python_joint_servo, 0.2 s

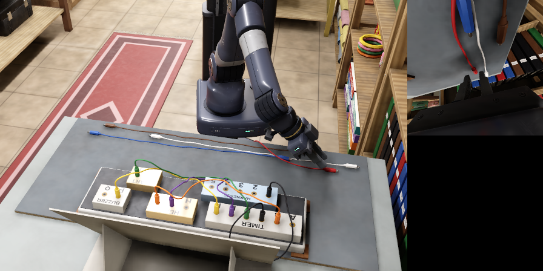R joints -10 33 81 51 57 88, 558 238 172, 16 68 -71, -97 24 1, 22. Torso joints 296. Base. Camera 1468 -109 1022, -77 2 -64, 2 100 1
arm.servo_j([-0.180, 0.583, 1.412, 0.883, 0.989, 1.542])
arm.gripper.move(0.022)
torso.move(0.296)
base.move(0.000, 0.000, 0.000)

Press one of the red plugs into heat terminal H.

arm.servo_j([-0.207, 0.614, 1.404, 0.896, 0.955, 1.539])
